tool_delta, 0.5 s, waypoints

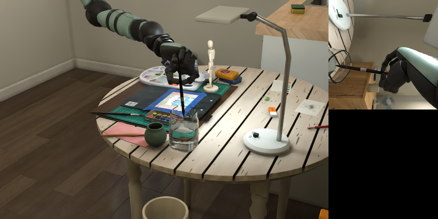R 37 395 993, -12 52 -84, 91 -28 -31, 0, tips 15 36 108, 21 52 110, 5 45 65, -12 42 58, -28 39 53. Camera 612, -1 43 90, 100 2 0

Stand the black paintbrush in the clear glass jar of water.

R559496528492490484500t501504498i500497498m500500500r500500500l500500500
